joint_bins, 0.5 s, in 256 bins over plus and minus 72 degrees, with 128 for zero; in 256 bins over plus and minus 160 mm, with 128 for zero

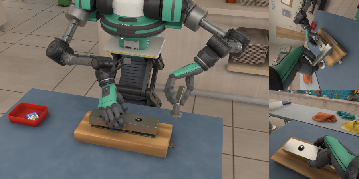R joints 57 14 -60 92 28 -63 72, 553 121 85, -1 51 -86, 100 3 1, 52, tips 15 13 124, 21 80 126, 4 80 125, -13 80 121, -28 86 109. L joints 44 64 -21 99 99 -72 -80, 540 303 189, 49 0 -87, -2 100 -1, 15, tips 15 -32 124, 21 -61 125, 5 -62 126, -12 -52 120, -28 -57 109. Torso joints 236. Base. Camera 1385 382 752, -82 -22 -53, -27 96 1

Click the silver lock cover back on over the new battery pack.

126 128 127 126 126 131 128 100 128 128 128 128 128 128 128 128 128 128 128 128 128 128 128 128 128 128 128 128 128 128 0 128 128 128 128 128 128 128 128 128 128 128 128 128 128 128 128 128 128 128
